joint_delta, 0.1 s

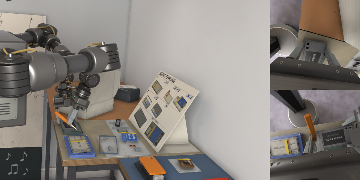R joints 96 -16 -104 74 -71 31 14, 395 122 857, -36 7 -93, 18 98 0, 13. L joints 99 37 -116 128 -68 -13 77, 430 241 819, 11 -3 -99, 98 -18 12, 72. Torso joints 664. Camera -146 -1227 1366, 53 82 -23, 85 -52 9

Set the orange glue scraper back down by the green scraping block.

R505499491483498506485487 L501499500497499505497496
